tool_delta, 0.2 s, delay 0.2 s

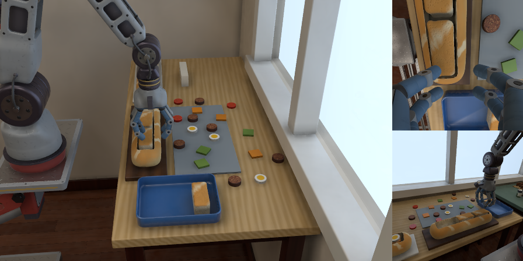R -127 654 1026, 1 100 0, 100 -1 9, 45, tips 18 -31 146, 18 31 146, -18 31 146, -18 -31 146. Base. Camera 779, 0 54 84, 100 0 0

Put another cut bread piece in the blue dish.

R537475509500501500501t500500500i500500500m500500500r500500500
